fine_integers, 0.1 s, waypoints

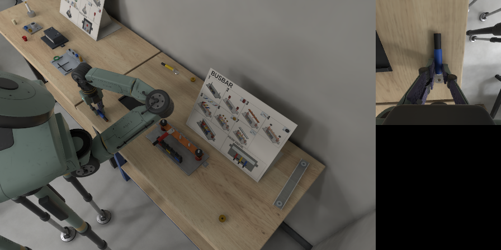R 339 305 21, 0 0 -100, -96 -26 0, 17. Base. Camera 368 -636 1086, 25 52 -82, 90 -43 0
33899,30471,2138,24967,-19056,7,1674,0,0,0

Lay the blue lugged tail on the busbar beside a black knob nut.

34799,30039,7139,24967,-19057,2,776,23,5,-1
